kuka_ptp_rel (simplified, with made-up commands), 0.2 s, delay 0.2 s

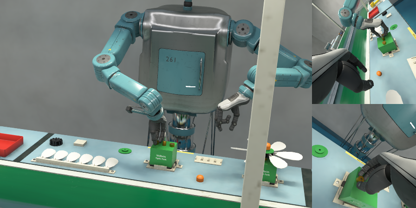R joints 68 11 -87 70 100 -91 -110, 372 -36 100, 1 0 -100, -98 21 -1, 11, tips 14 34 123, 23 60 124, 6 59 124. L joints 35 63 -38 119 80 -62 -21, 407 232 203, 1 0 -100, -47 88 0, 16, tips 15 -25 124, 16 -68 125, 7 -44 74. Torso joints 350. Base. Camera 2046 339 810, -93 -21 -31, -24 97 5

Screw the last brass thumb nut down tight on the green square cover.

R: PTP_REL {A1 -0.15, A2 0.50, A3 0.14, A4 0.70, A5 -0.26, A6 0.72, A7 1.55}
R: GRIP(0.0)
L: PTP_REL {A1 0.04, A2 -0.04, A3 -0.03, A4 0.08, A5 -0.10, A6 -0.05, A7 0.12}
L: GRIP(15.0)
